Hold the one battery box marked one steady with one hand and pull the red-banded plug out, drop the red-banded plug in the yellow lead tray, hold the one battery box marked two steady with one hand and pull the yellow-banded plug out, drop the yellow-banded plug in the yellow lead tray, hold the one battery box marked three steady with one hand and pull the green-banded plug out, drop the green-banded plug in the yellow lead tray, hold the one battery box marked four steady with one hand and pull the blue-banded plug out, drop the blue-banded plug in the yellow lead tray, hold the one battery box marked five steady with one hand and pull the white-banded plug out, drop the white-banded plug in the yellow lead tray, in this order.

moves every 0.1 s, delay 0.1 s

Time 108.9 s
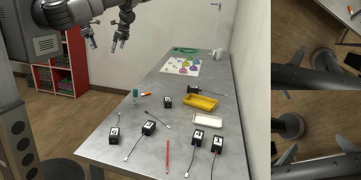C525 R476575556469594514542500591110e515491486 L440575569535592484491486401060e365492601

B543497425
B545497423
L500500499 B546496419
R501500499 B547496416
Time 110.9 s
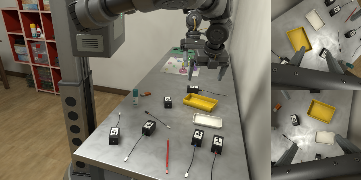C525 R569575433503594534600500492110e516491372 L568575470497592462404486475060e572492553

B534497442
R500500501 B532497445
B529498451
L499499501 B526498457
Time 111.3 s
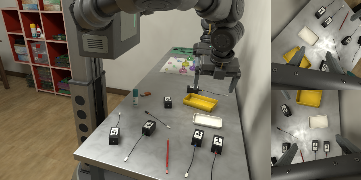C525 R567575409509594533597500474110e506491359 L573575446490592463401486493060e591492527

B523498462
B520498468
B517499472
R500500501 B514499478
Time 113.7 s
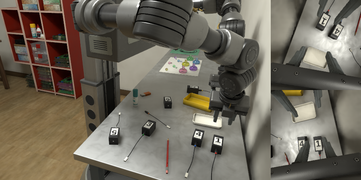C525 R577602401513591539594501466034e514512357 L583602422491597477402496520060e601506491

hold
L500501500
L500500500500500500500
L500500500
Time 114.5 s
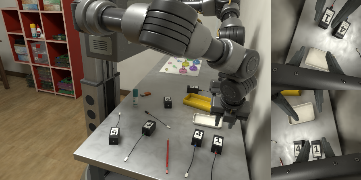C525 R578605401514591540594501465034e512514357 L584605421492597478403497522060e600507488

R498500498 L498499498 B500500450
L497500497 B500500449
B500500459
B500500477
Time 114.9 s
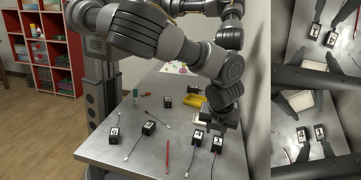C525 R563605387519591538588501453034e492514353 L571605406490597480407497536060e597507470

R502499503 L502499503
R503499504 L503499503
R502500502
L500500500
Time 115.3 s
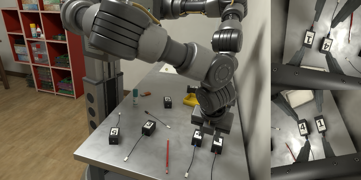C525 R561605386520591537587501451034e491514353 L570605405489597480407497538060e597507469

hold
hold
hold
R506502499501499499500 L505503498503501498500
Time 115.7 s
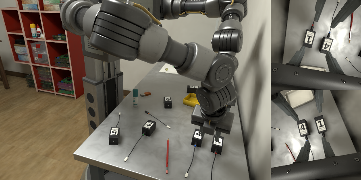C525 R561605386520591537587501451034e491514353 L570605405489597480407497538060e597507469

R511506497503497498500 L510507494507502496500
R515510495504496498500 L512511490511503494500
R516512494504496497500 L513514490512503493500
R513513497504496497500 L510515493511503493500
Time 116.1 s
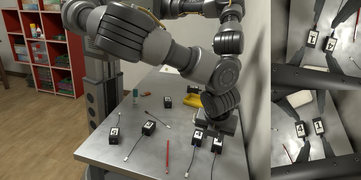C525 R565608385521589541589501454034e495517355 L574608402494599490408498540060e588509461

R507512498503497498500 L506513497508502494500
R503507500502498498500 L502507499
R501503500 L501502500502500499500
hold
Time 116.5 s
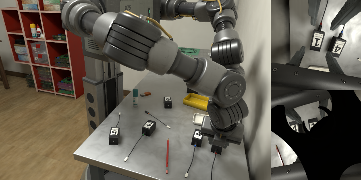C525 R568612384521586546591500458034e496521356 L576612401500600499409500542060e580512456

L500500500500500500500
hold
hold
hold
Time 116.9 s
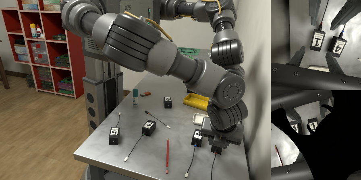C525 R568612384522586546590500457034e496521356 L576612401500600500409500542060e580512455

R501508501500500501500 L499508498e498512499
R501517503 L499517497e496522497
R501524504 L498524496e493530496
R502524503 L499524496500500499500e491528497
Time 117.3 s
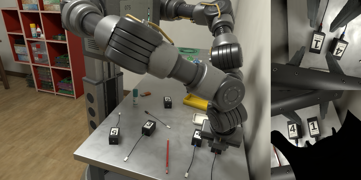C525 R568617385521586546590501457034e498524357 L576618400500600500409500542060e579519455

R501520502 L498520497
R500515502499500500500 L498515498
R500508502 L499508499
hold
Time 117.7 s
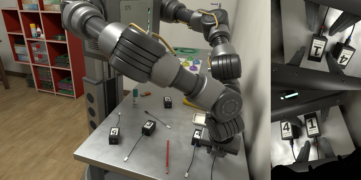C525 R569623385521587545591500458034e499528359 L575624399500600500409500542060e576525454

hold
R500500500
hold
R500500500500500500466 L500500500500500500460
L500500500500500500460
L499500500500500500460
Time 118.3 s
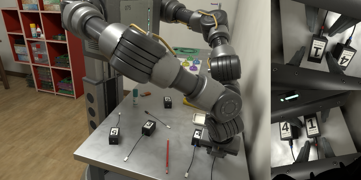C525 R569623385521587545591500457033e500529359 L575624399500600500409501542059e576525454

L500500500500500500460
L500500501500500500463
hold
R499500499
R498500497 L500500500
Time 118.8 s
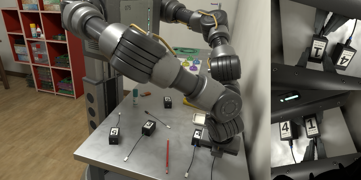C525 R569623385521587545591500458009e500529359 L575624399500600500409500542035e576525454

R497500494
R495500490
R494500486
R493500485 L501500502501500500500
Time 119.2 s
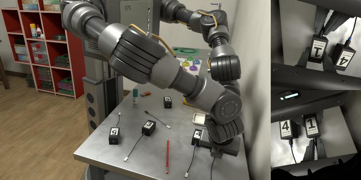C525 R568623384521586546591500458009e498529359 L574624398500600499409500542035e575526454

R494500488 L501500502
hold
hold
hold
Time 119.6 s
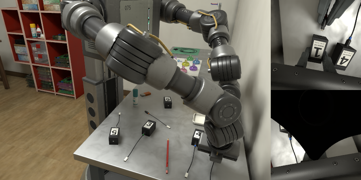C525 R566623380521587545591500458009e497528358 L575624399500600500409500542035e576525454

R500490500 L500500500500500500525
R500480500
R500469500499499500500
R500465501499497500500 L500498501
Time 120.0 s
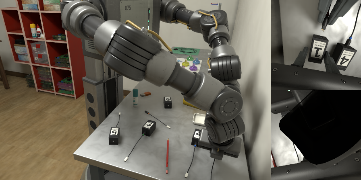C525 R566617380521587545591500458009e496524356 L575624399500600500409500542059e576526454

R499461500498495501500e500468498 L500489501
R498459500497494501500e500466499 L500478500499499500500
R494459499496494501500e497463497 L498471499496494499500
R489460498497494501500 L496468499493489498500
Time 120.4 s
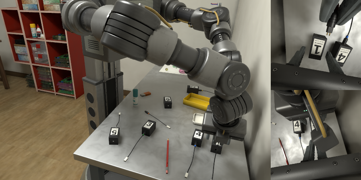C525 R565602380517589542593499464009e495511355 L575618399501600498408501540060e579520455

R481464496497494501500 L491471497490485498500
R474469495497494501500 L487476494488484498500
R468476493497494501500 L483482491487483499500
R463483492497494501500 L479485490487483500500
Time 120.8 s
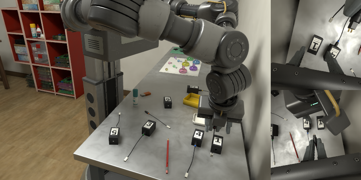C525 R556590378514591540596498471009e488501352 L570608397505599484402509520060e587515460

R459490491497494502500 L477489490487483501500
R459494491497493502500 L476492489487484501500
R459496491497493502500 L476494489486484502500
R461497492498494501500 L476495489486484502500
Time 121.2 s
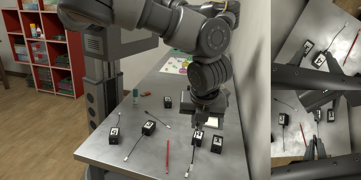C525 R541587374509593537598499480009e476496348 L561604392509594469400509496060e588517461

R463498493498495501500e474491494 L477496490486485503500e497507496
R468498494498495501500 L478498490487486503500
R474498495498496501500 L482498492489489503500
R481499496499497501500 L486499494492492502500
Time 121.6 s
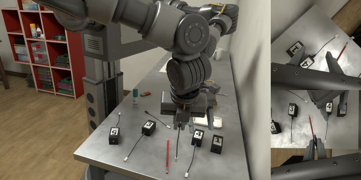C525 R528586372506594535599499486009e467493346 L553603389513588455403502476060e586520460

R490499498499498501500 L492499496495495501500
R496500499 L497500498498498501500
hold
hold
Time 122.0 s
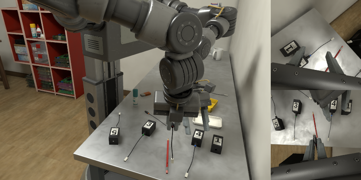C525 R525586371504594534599500488009e465493346 L551603388514587452404500472060e585521459

hold
hold
hold
hold
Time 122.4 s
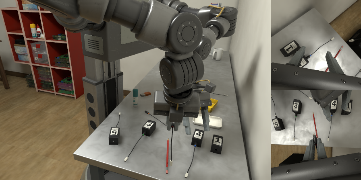C525 R525586371504594534599500488009e465493346 L551603388514587452404500472060e585521459

hold
B499500504
B497500512
B495500522
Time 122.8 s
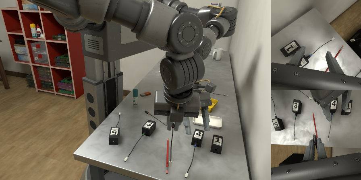C525 R526586372504594534599500489009e467493346 L552603389515587452404500471060e585521461

R501499502 B493500532
L501499502 B491500541
B489500549
R501499501 B487499557
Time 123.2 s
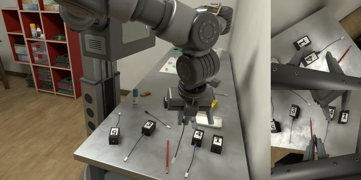C525 R538586381500594534600500500009e481493349 L561603401520587454408500460060e586521476

L500500501 B486499564
B485499569
B484499573
L500500501 B482499579
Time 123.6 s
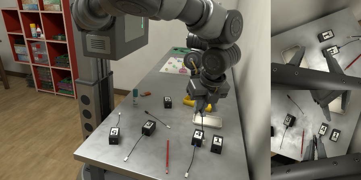C525 R555586400493594534598500521009e506492357 L574603424529587459418500443060e583521503

R500500501 B482499580
B481498584
B481498584
B481498583
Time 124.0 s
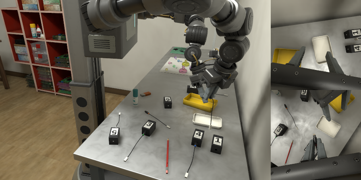C525 R570586427485594531590500544009e533493373 L582603455538587467435500424060e572521533

B482499579
B482499577
B483499574
B485499570
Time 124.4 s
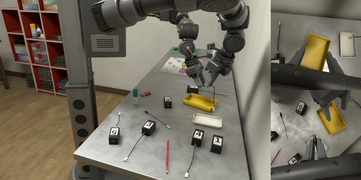C525 R577586454478594526578500563009e553493393 L583603484544587477453500412060e555521558

B486499565
B487499557
R500500499 B489499548
L500499498 B491499540
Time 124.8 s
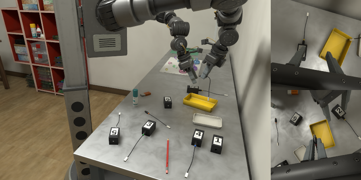C525 R579586475474594522566500575009e566493412 L579603506548587484469500405060e539521574

R500500498 B493499531
R500500499 B495499521
R500500499 L500501499 B498499513
R500500498
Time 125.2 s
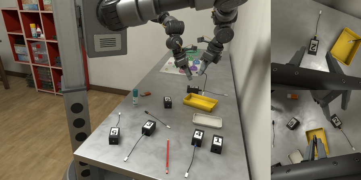C525 R578586484473594521560500580009e570493419 L577603514549587488476500403060e532521580

L500500499
R500500499
hold
hold
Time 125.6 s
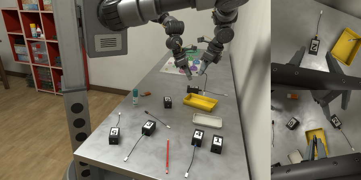C525 R578586483473594521560500580009e570493419 L577603514549587488476500403060e532521580

L500500500
hold
hold
hold
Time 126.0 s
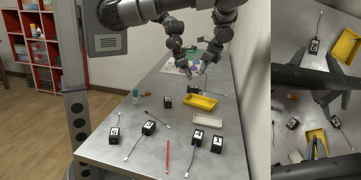C525 R578586483473594521560500580009e570493419 L577603514549587488476500403060e532521579

hold
B500500500
hold
hold
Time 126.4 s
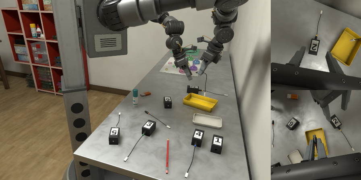C525 R578586483473594521560500580009e570493419 L577603514549587488476500403060e532521579

R506504488
R511510478e498511488
R511523478e500522488
R506536488
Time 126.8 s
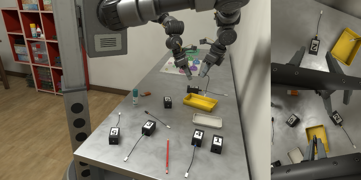C525 R581589478473594521560500580009e569496416 L577603514549587488476500403060e532521579

R499545497
R494546504
R490545508
R490544508
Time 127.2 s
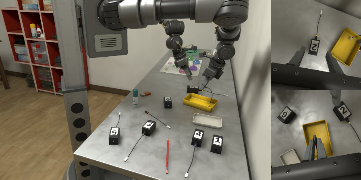C525 R580607478472594520560500580009e572508418 L577603514549587488476500403060e532521579

R491538507
R493531505
R495517503
R498507502
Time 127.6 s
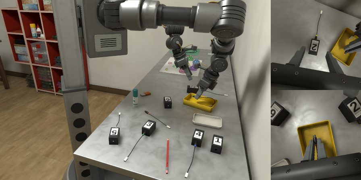C525 R577619480472594521560500580009e573516421 L577603514549587488476500403060e532521579

hold
hold
hold
R500500500500500500525
hold
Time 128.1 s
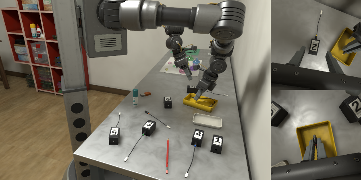C525 R577619480473594521560500580009e573517421 L577603514549587488476500403060e532521579

hold
hold
hold
hold
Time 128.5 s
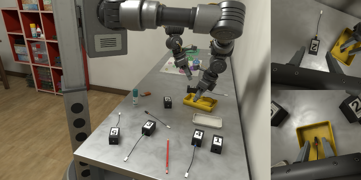C525 R577619480473594521560500580034e573517421 L577603514549587488476500403060e532521579

R500492500e501491500 L500502500
R500479500500499500500 L500505501
R505468509499495498500 L501508501
R512466523498490495500 L501511502
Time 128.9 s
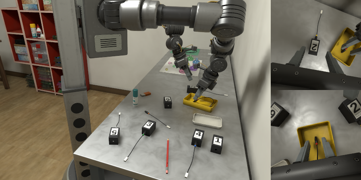C525 R577615480473594520560500580034e573511421 L577604514548587488476500403060e532523580

R521474539497486493500 L501512502
R527488548497484493500 L501513503500501500500
R529500552496483494500 L501512502
R529506551496483494500 L501511501
